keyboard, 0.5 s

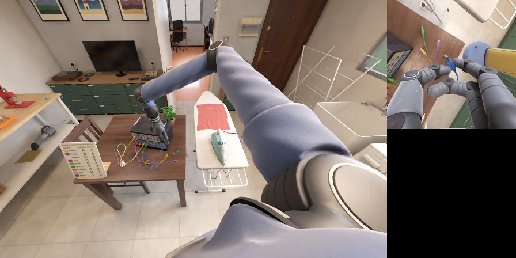R -197 714 611, 20 96 -17, 43 -25 -87, 0, tips 0 -12 166, 15 11 174, -15 -25 119. Base. Camera 1743, 0 69 72, 100 0 0

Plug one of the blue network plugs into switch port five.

> a36 r92 w14 q19
